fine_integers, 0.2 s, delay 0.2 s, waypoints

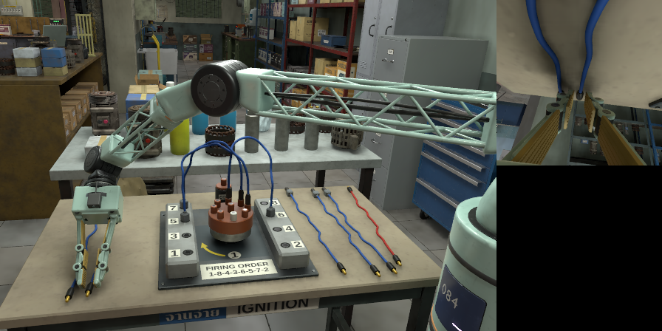R 901 -316 29, 3 81 -59, -100 3 0, 25. Base. Camera 675 586 655, -17 -92 -35, -99 17 3
90128,-31617,2862,-16272,16735,8257,2450,0,0,0

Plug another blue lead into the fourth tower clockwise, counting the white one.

90045,-31553,2892,-16306,16729,8300,0,50,-3,0
